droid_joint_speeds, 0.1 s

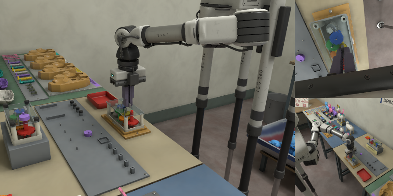R joints -64 102 94 129 83 80 27, 611 -1 75, 0 -1 -100, -100 0 0, 5. Torso joints 611. Base. Camera 1036 792 457, -50 -78 -38, -85 53 3

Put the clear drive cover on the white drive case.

[-0.03, -0.01, 0.02, 0.01, 0.02, -0.01, 0.02, 1.00, 0.000, 0.000, 0.000, 0.00]
